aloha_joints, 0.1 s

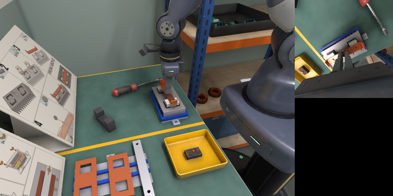R joints 38 34 118 1 29 157, 307 -192 77, 1 0 -100, -27 -96 0, 9. Torso joints 535. Base. Camera 510 293 471, -19 -74 -64, -96 28 -3
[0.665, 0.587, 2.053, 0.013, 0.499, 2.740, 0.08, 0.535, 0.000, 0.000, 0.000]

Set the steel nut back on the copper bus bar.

[0.665, 0.593, 2.048, 0.012, 0.507, 2.741, 0.22, 0.535, 0.000, 0.000, 0.000]
